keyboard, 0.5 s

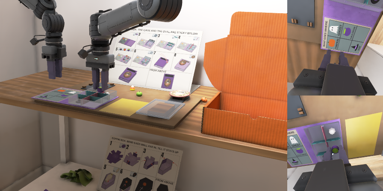R -151 304 1162, 0 100 0, 91 0 -41, 25. L -351 294 1282, 0 100 0, -41 0 -91, 29. Base. Camera 376, 1 28 96, 100 -3 0

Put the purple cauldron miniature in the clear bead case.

R> a1 f7 s1 x4
